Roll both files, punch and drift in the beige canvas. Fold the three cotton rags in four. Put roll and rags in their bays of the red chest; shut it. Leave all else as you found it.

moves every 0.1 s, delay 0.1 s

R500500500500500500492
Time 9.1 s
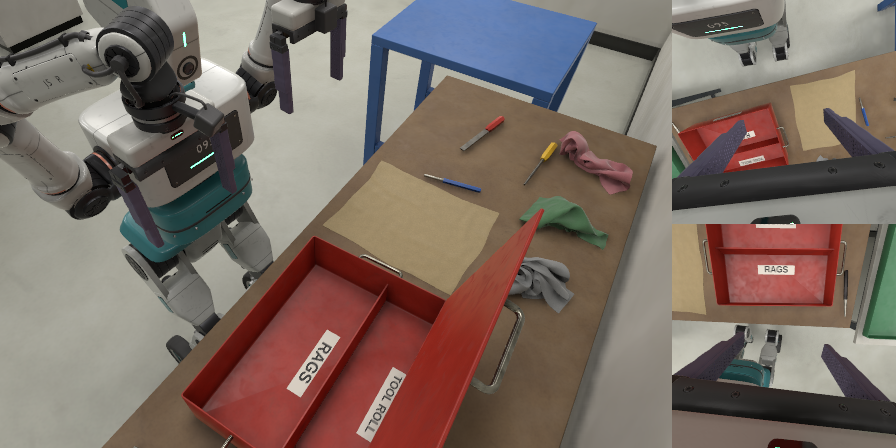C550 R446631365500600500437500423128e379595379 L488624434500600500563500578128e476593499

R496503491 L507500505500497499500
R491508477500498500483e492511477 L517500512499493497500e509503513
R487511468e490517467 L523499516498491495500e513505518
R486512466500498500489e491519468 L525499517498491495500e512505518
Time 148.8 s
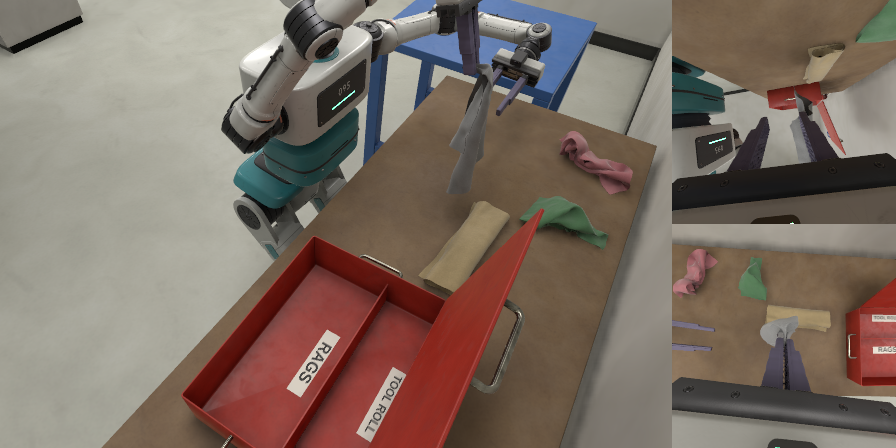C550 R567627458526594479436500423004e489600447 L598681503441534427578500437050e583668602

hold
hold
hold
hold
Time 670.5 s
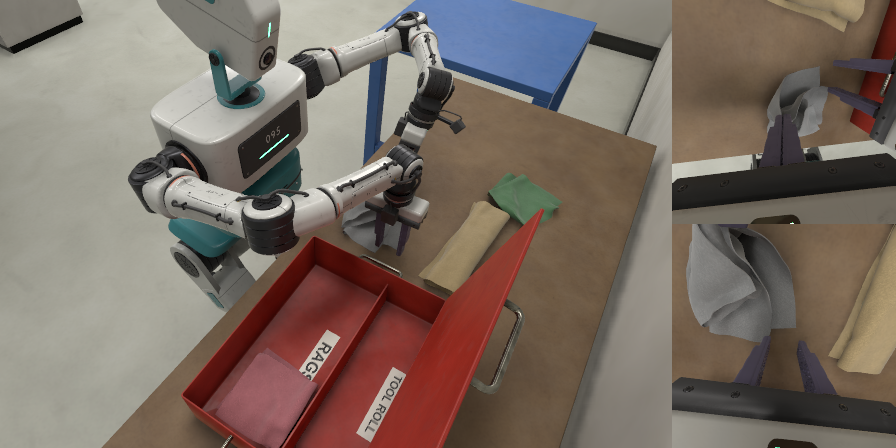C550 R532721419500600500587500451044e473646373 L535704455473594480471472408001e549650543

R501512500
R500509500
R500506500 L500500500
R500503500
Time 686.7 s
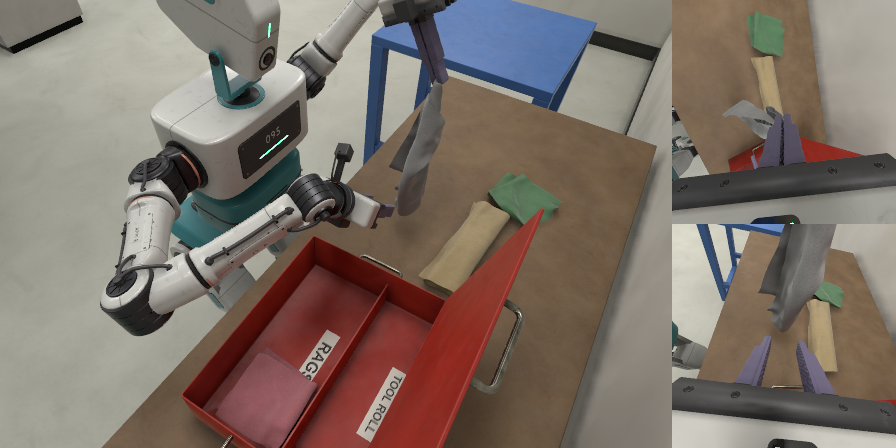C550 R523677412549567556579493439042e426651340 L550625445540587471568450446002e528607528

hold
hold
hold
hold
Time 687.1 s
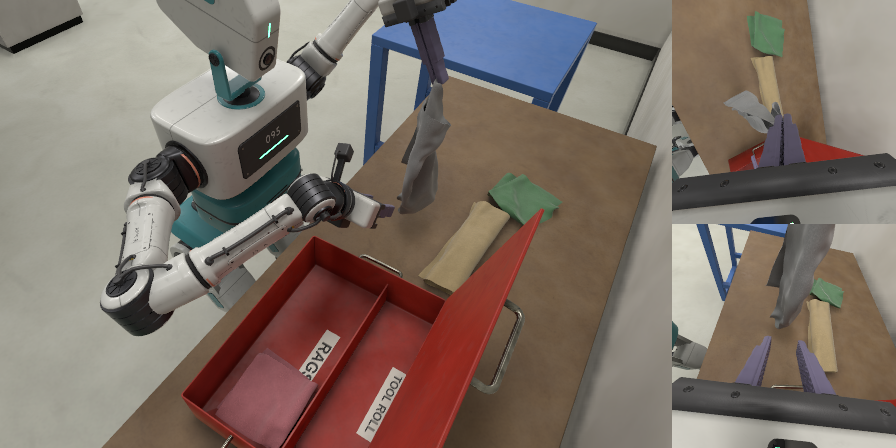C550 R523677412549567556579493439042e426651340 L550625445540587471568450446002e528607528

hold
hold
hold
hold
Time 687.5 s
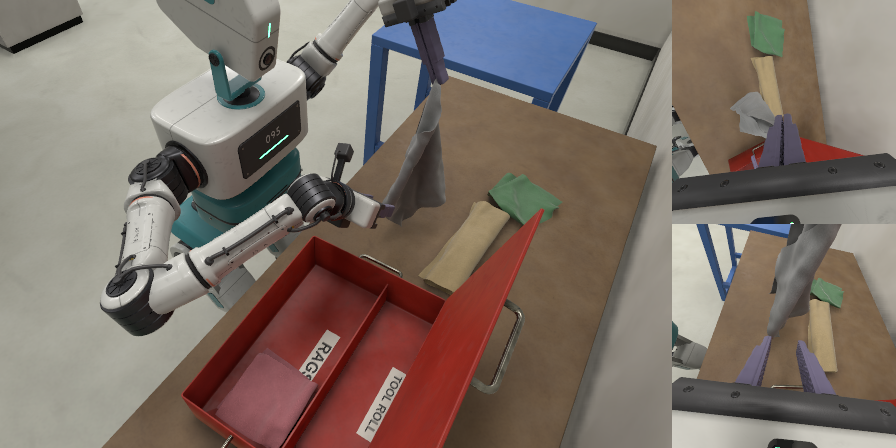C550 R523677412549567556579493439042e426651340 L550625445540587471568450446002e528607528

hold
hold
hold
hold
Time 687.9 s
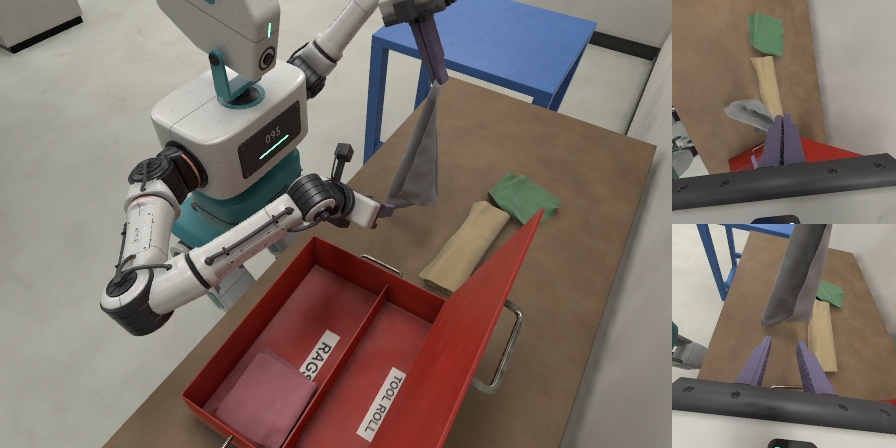C550 R523677412549567556579493439042e426651340 L550625445540587471568450446002e528607528

hold
hold
hold
hold
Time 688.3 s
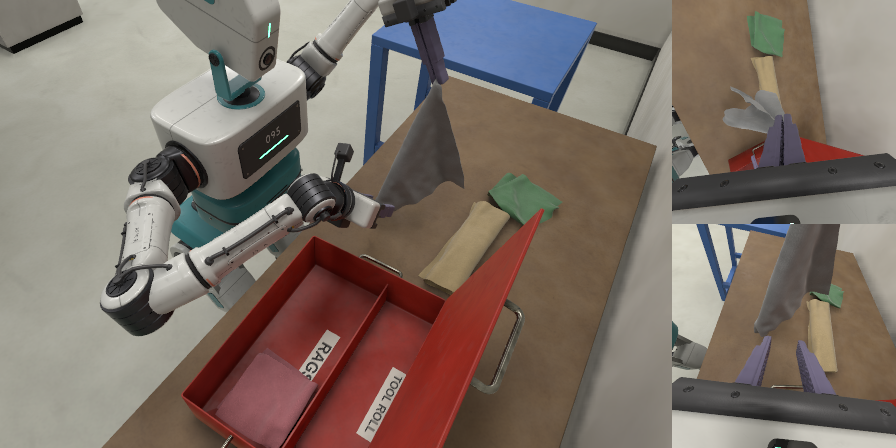C550 R523677412549567556579493439042e426651340 L550625445540587471568450446002e528607528

hold
hold
hold
hold
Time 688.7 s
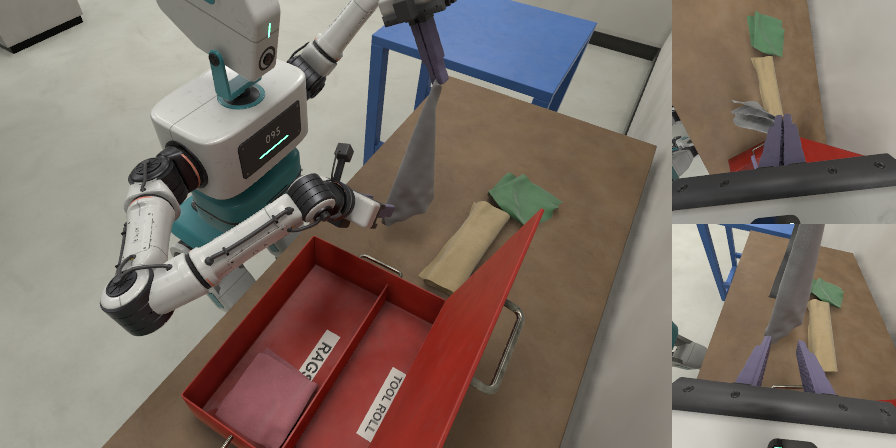C550 R523677412549567556579493439042e426651340 L550625445540587471568450446002e528607528

hold
hold
hold
hold
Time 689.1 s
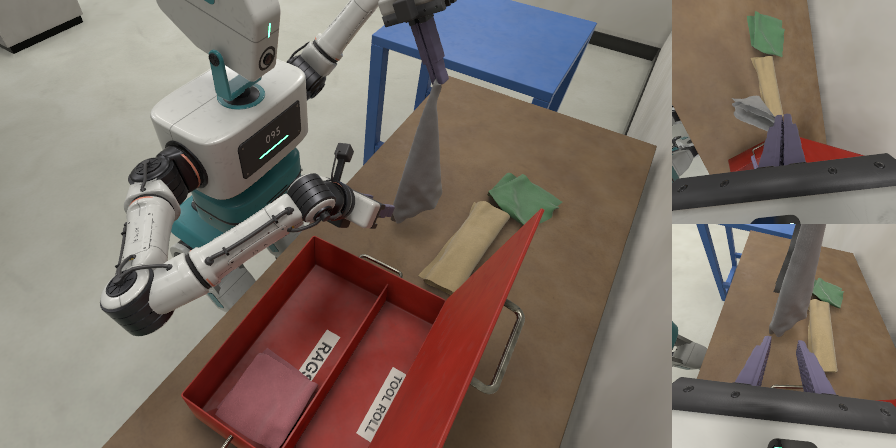C550 R523677412549567556579493439042e426651340 L550625445540587471568450446002e528607528

hold
hold
hold
hold
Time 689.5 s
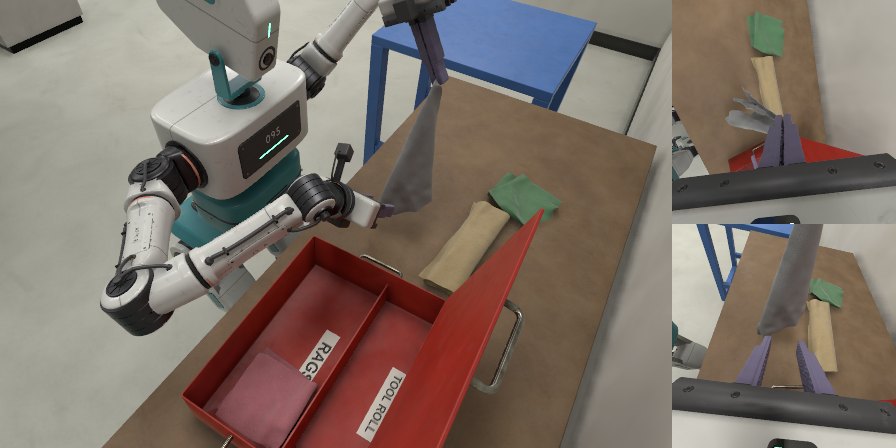C550 R523677412549567556579493439042e426651340 L550625445540587471568450446002e528607528

hold
hold
hold
hold
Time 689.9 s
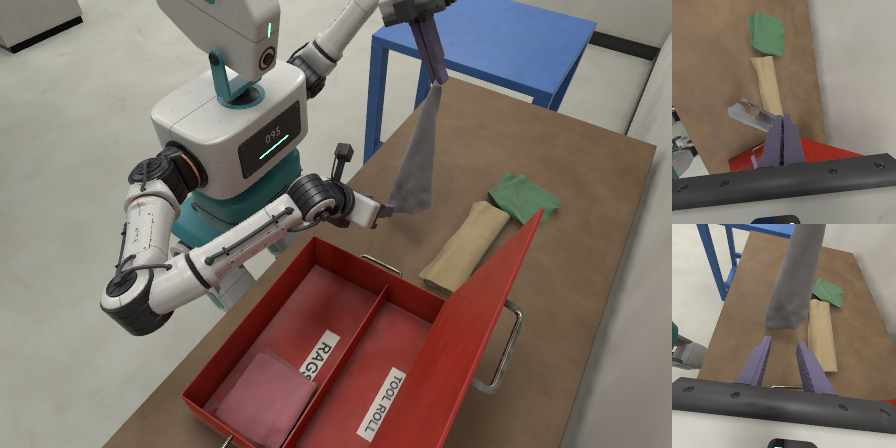C550 R523677412549567556579493439042e426651340 L550625445540587471568450446002e528607528

hold
hold
hold
hold
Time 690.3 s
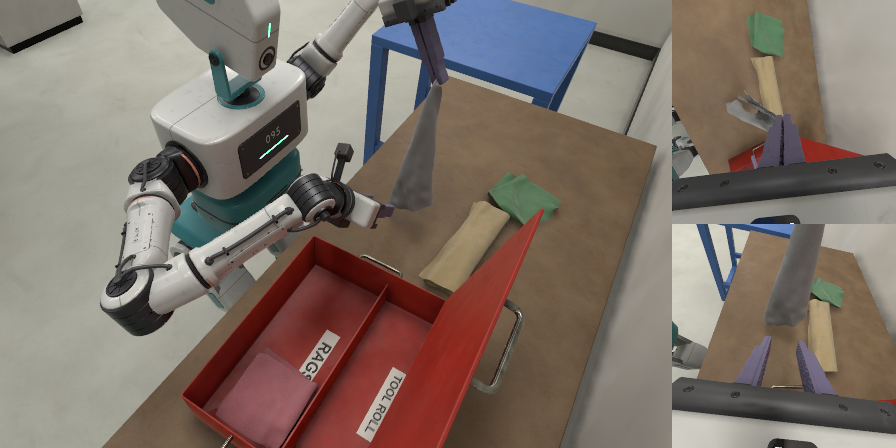C550 R523677412549567556579493439042e426651340 L550625445540587471568450446002e528607528

hold
hold
hold
hold
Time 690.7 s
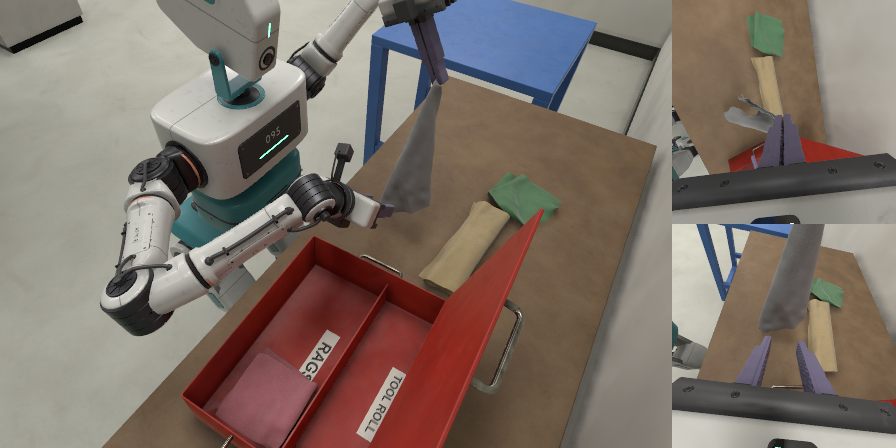C550 R523677412549567556579493439042e426651340 L550625445540587471568450446002e528607528

hold
hold
hold
hold
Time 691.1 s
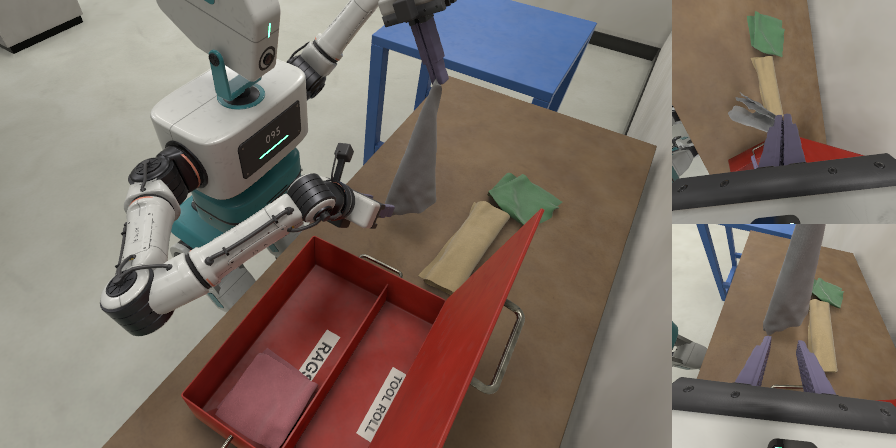C550 R523677412549567556579493439042e426651340 L550625445540587471568450446002e528607528

hold
hold
hold
hold
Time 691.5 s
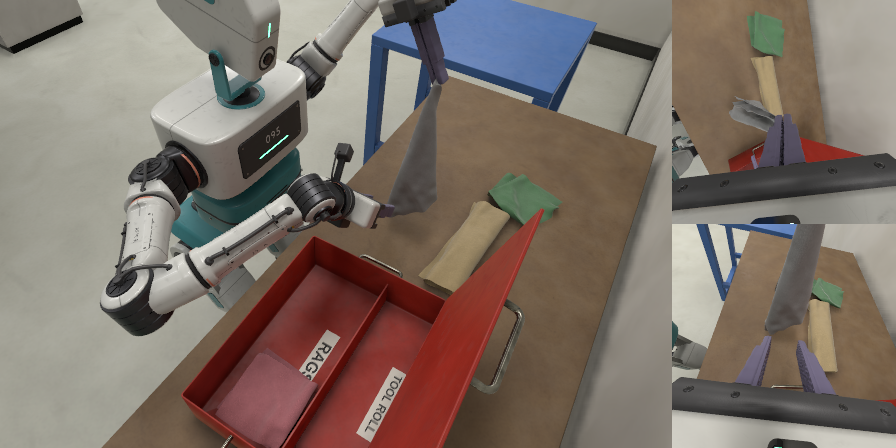C550 R523677412549567556579493439042e426651340 L550625445540587471568450446002e528607528

hold
hold
hold
hold
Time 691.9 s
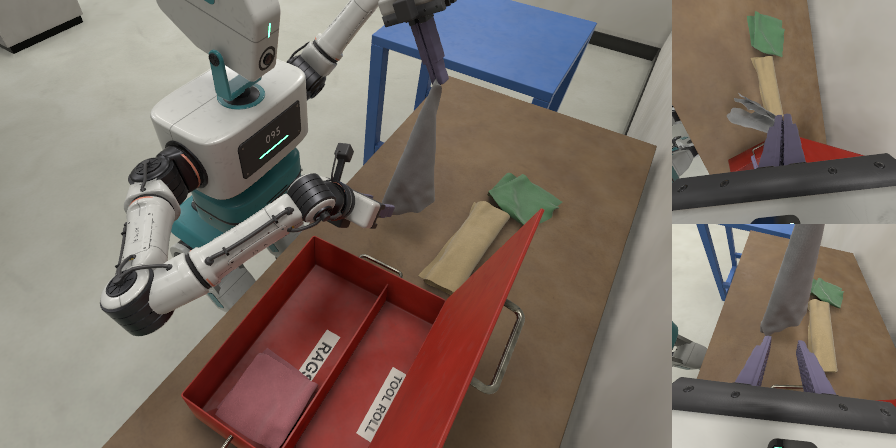C550 R523677412549567556579493439042e426651340 L550625445540587471568450446002e528607528

hold
hold
hold
hold
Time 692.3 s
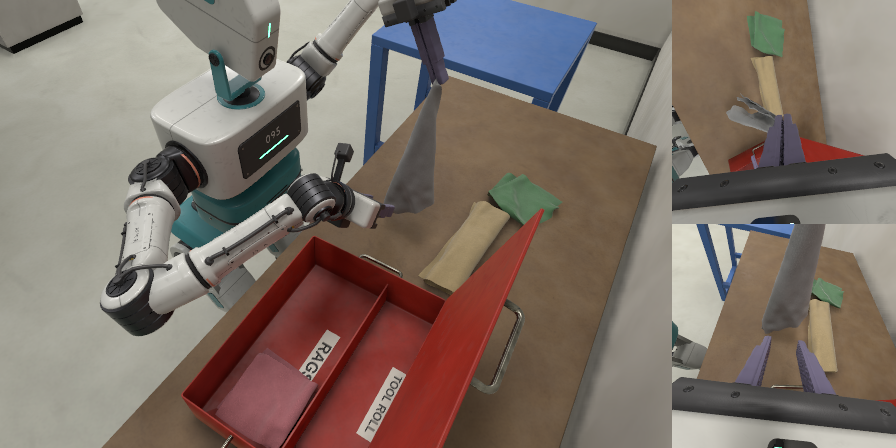C550 R523677412549567556579493439042e426651340 L550625445540587471568450446002e528607528

hold
hold
hold
hold
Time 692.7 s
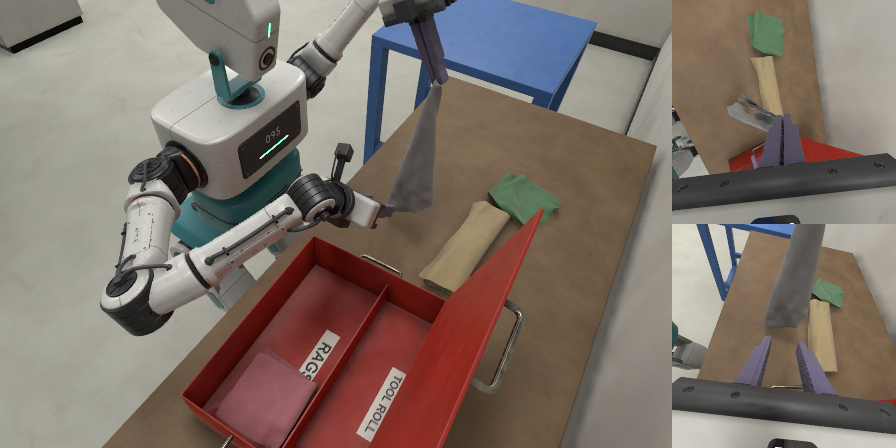C550 R523677412549567556579493439042e426651340 L550625445540587471568450446002e528607528

hold
hold
hold
hold
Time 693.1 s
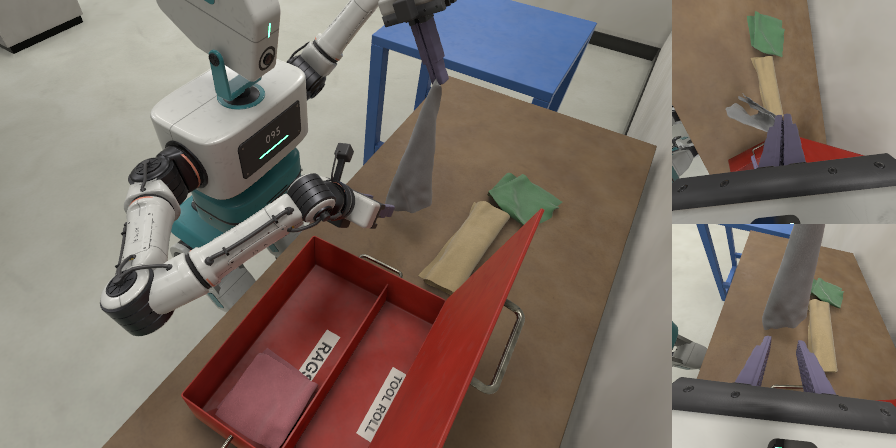C550 R523677412549567556579493439042e426651340 L550625445540587471568450446002e528607528

hold
hold
hold
hold
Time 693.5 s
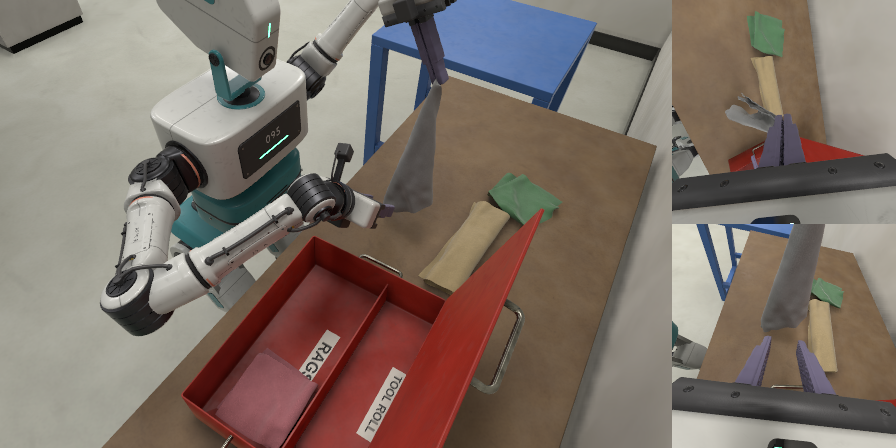C550 R523677412549567556579493439042e426651340 L550625445540587471568450446002e528607528

hold
hold
hold
hold
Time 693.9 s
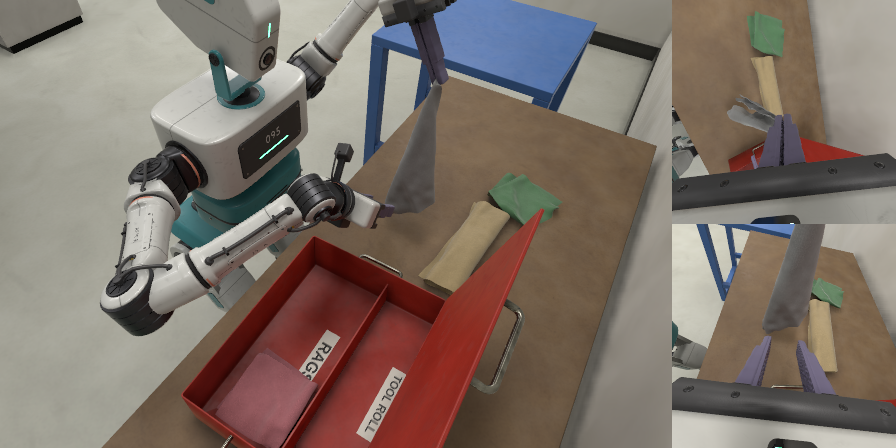C550 R523677412549567556579493439042e426651340 L550625445540587471568450446002e528607528

hold
hold
hold
hold
L502500502506497498500
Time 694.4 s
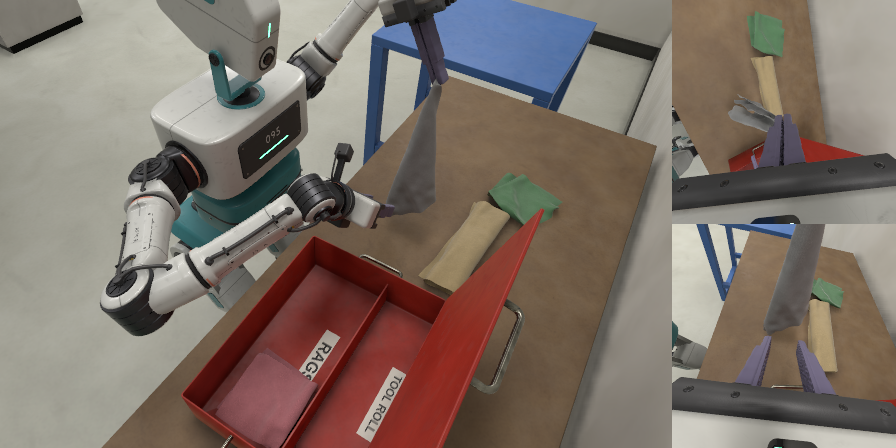C550 R523677412549567556579493439042e426651340 L550625445540587471568450446002e528607528

L504501504512495496500
R500500499 L505502505514495494500
L505502506515495494500
L506502507515495495500e489490479
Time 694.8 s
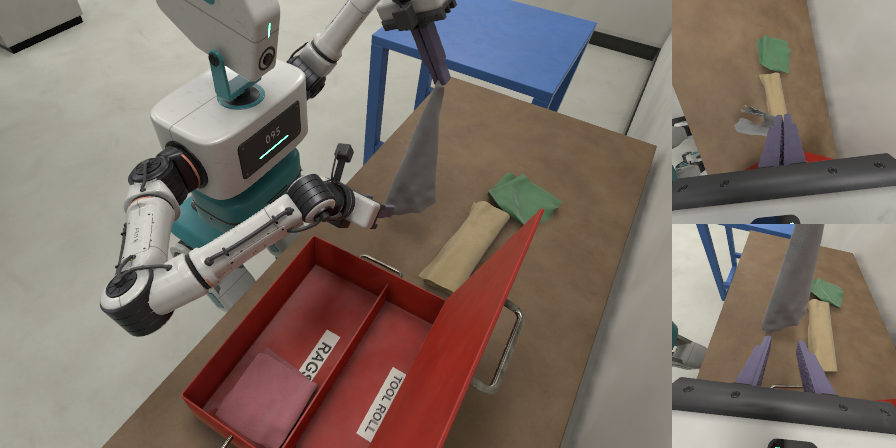C550 R523677412549567556579493439042e426651340 L551625447547587489568456442002e526604521

L506502506514495495500e486489481
L506502507514494494500e485490482
L506502507515495495500e482489481
L506501506515495495500e479489481
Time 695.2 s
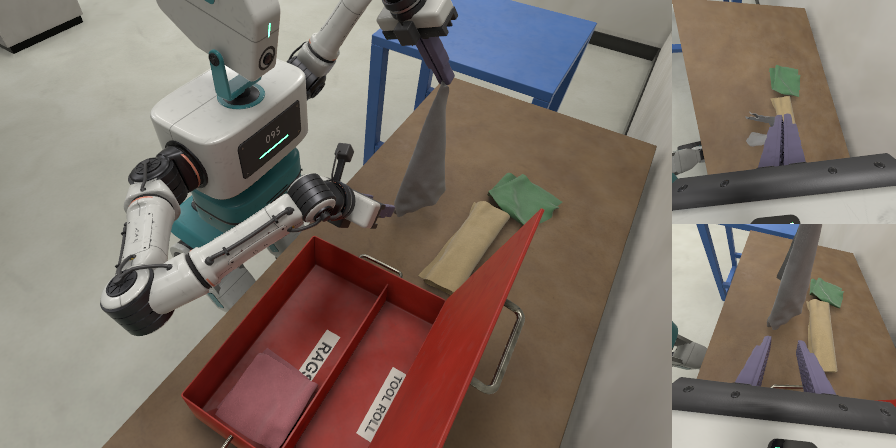C550 R523677412549567556579493439042e426651340 L554626450554583512570464439002e520600512

L505501506514495495500e478490481
L505501506514495495500e479492480
L505500506514495495500e480494479
L505500506514495495500e480496478
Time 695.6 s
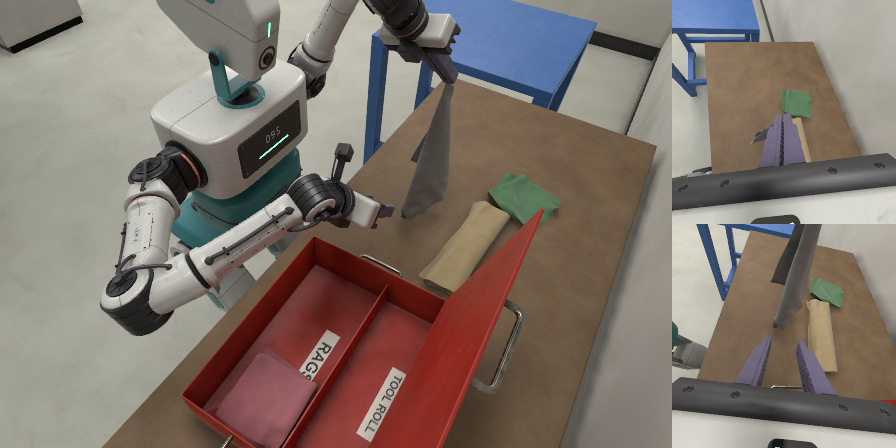C550 R523677412549567556579493439042e426651340 L556627453558574534573472437002e511595503

L505500506514495494500e480498477
L504499505515495494500e481499476
L503499505515495495500e483501475
L502499504514495495500e483503475
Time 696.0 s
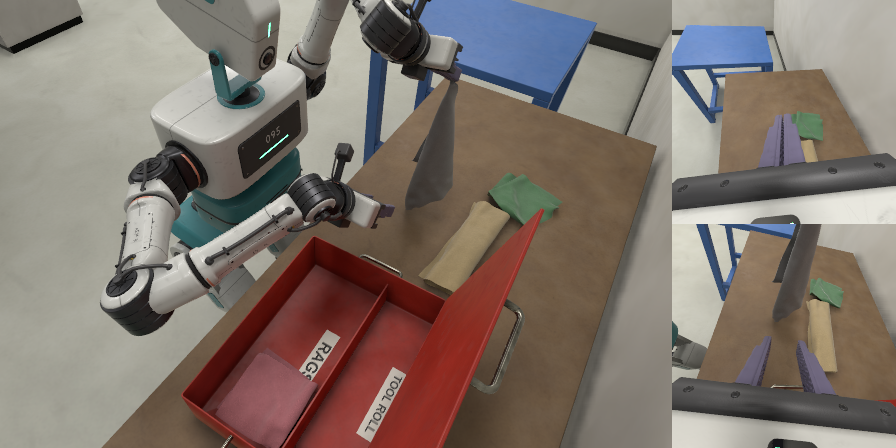C550 R523677412549567556579493439042e426651340 L558627455560559554576480438002e502594493

L502498503513496496500e485505477
L501498502508498497500
L500499501503499499500
hold
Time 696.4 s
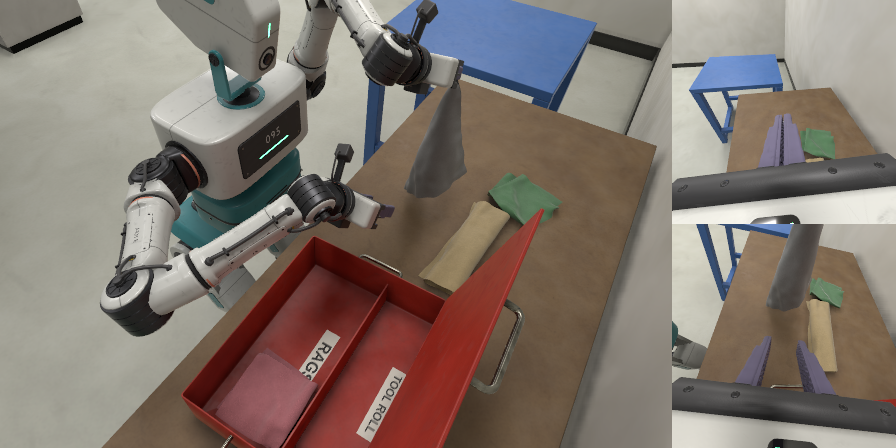C550 R523677412549567556579493439042e426651340 L559626456560547565578486439002e496596484

hold
hold
hold
hold
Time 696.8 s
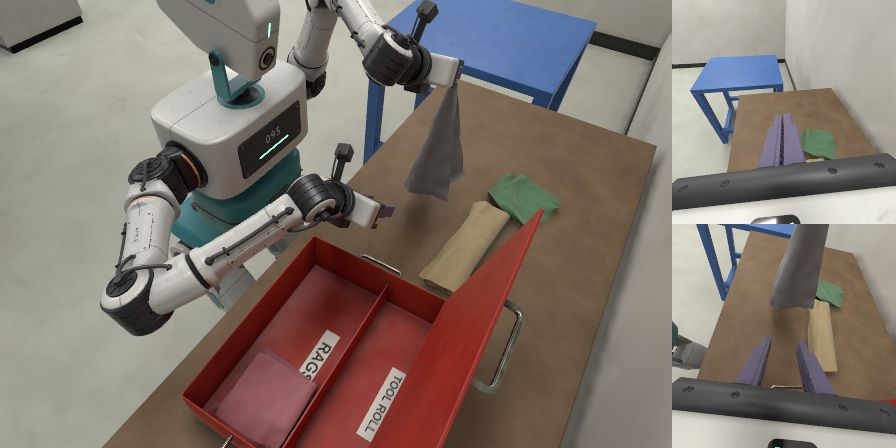C550 R523677412549567556579493439042e426651340 L559626457559547566578486439002e496596484

hold
hold
hold
hold
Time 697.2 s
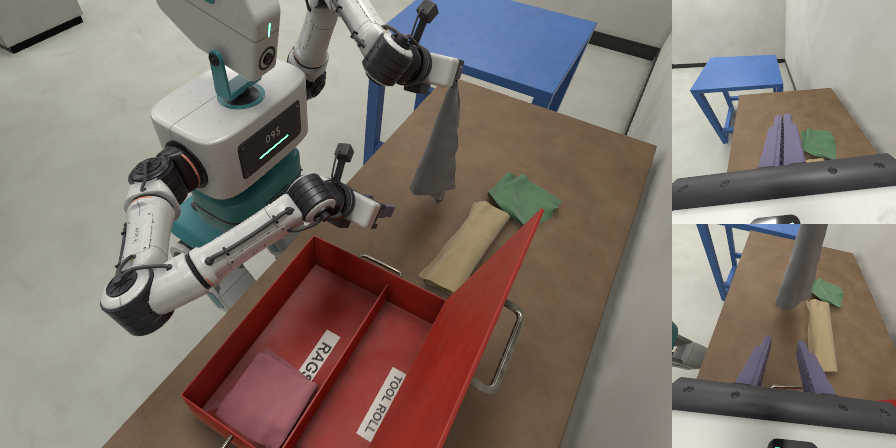C550 R523677412549567556579493439042e426651340 L559626457559547566578486439002e496596484

hold
hold
hold
hold
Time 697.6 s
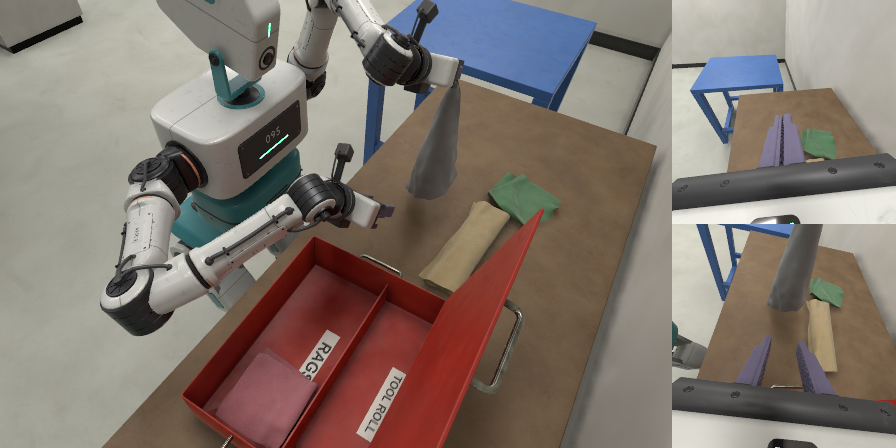C550 R523677412549567556579493439042e426651340 L559626457559547566578486439002e496596484

hold
hold
hold
hold
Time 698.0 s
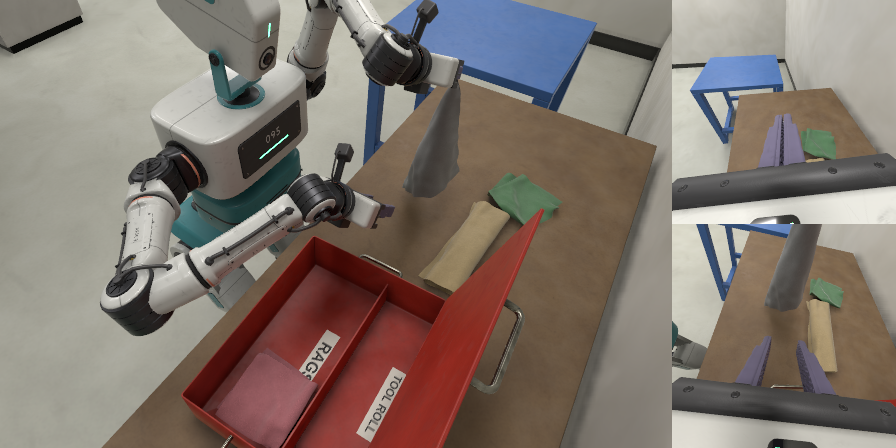C550 R523677412549567556579493439042e426651340 L559626457559547566578486439002e496596484

hold
hold
hold
hold
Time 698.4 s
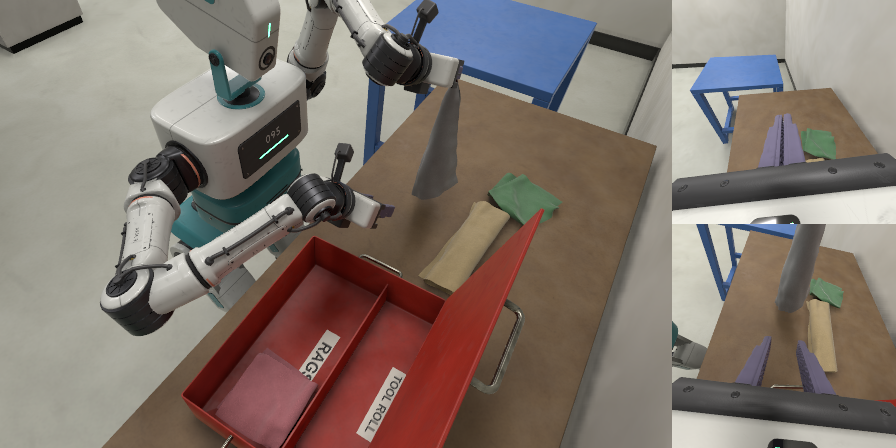C550 R523677412549567556579493439042e426651340 L559626457559547566578486439002e496596484

hold
hold
hold
hold
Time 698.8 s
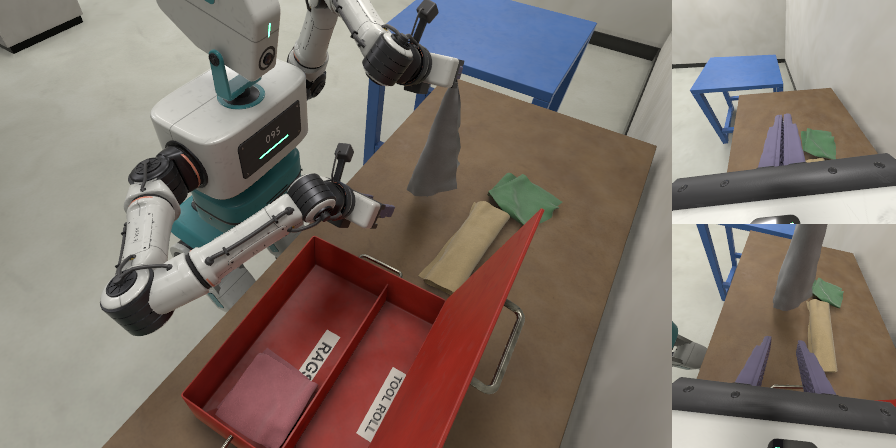C550 R523677412549567556579493439042e426651340 L559626457559547566578486439002e496596484

hold
hold
hold
hold
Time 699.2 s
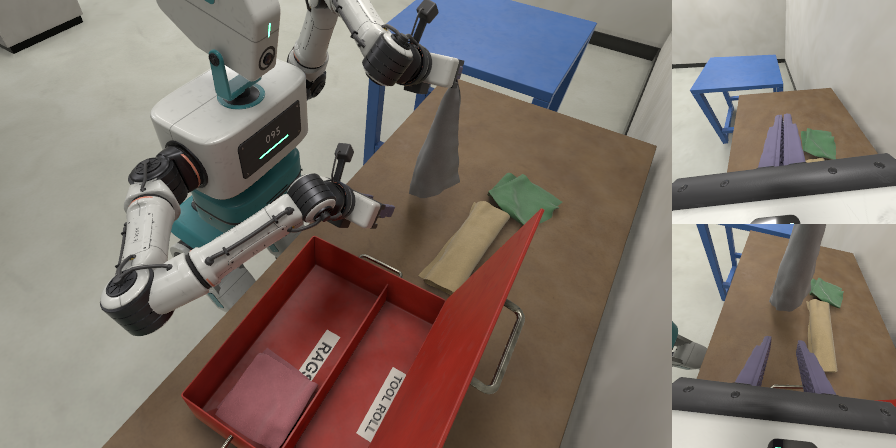C550 R523677412549567556579493439042e426651340 L559626457559547566578486439002e496596484

hold
hold
hold
hold
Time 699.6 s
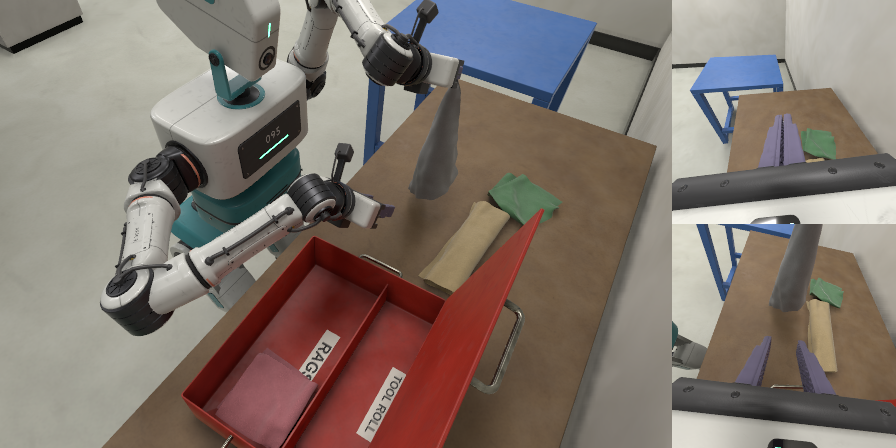C550 R523677412549567556579493439042e426651340 L559626457559547566578486439002e496596484

hold
hold
hold
hold
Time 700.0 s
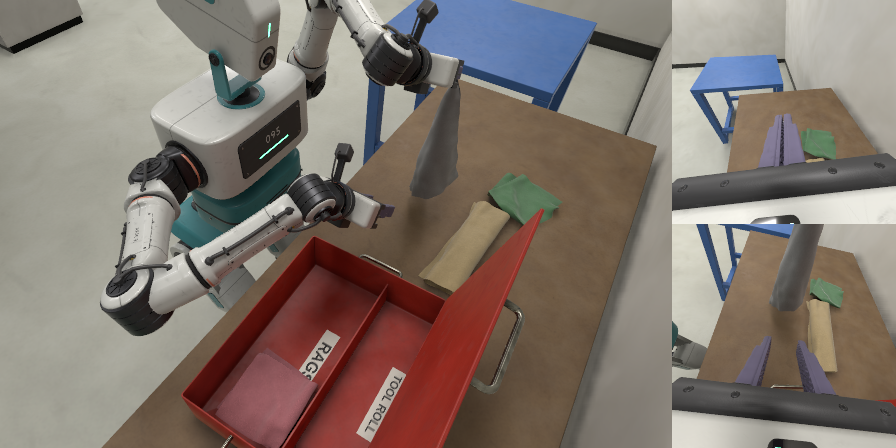C550 R523677412549567556579493439042e426651340 L559626457559547566578486439002e496596484

hold
hold
hold
hold
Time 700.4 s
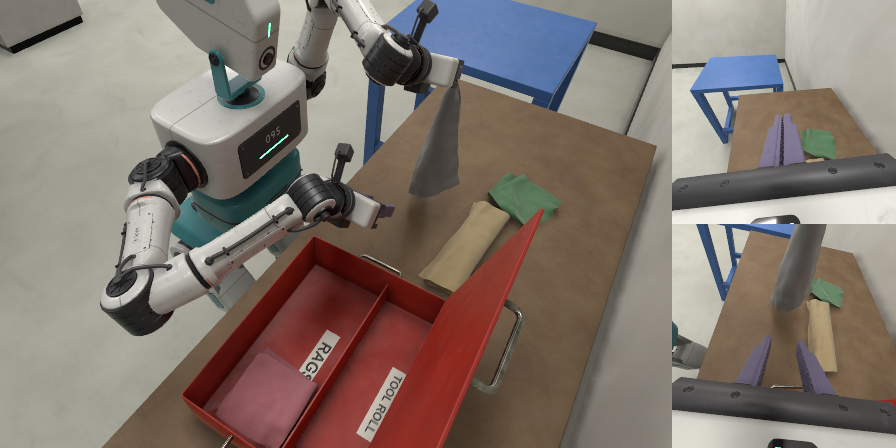C550 R523677412549567556579493439042e426651340 L559626457559547566578486439002e496596484

hold
hold
hold
hold
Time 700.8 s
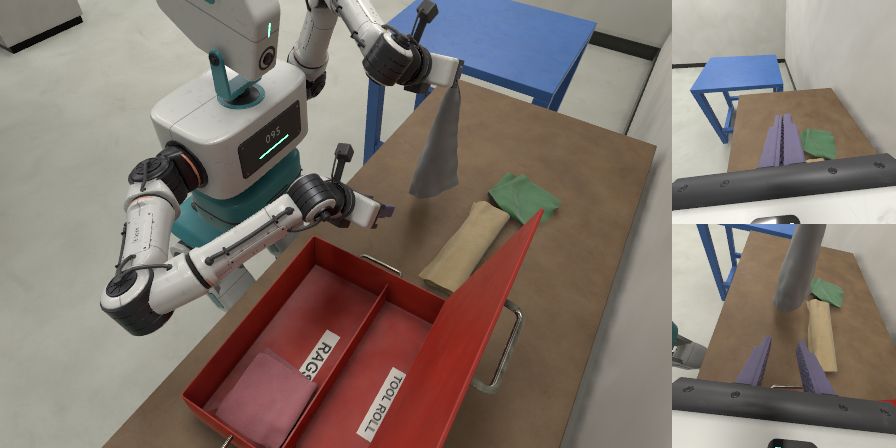C550 R523677412549567556579493439042e426651340 L559626457559547566578486439002e496596484

hold
hold
hold
hold
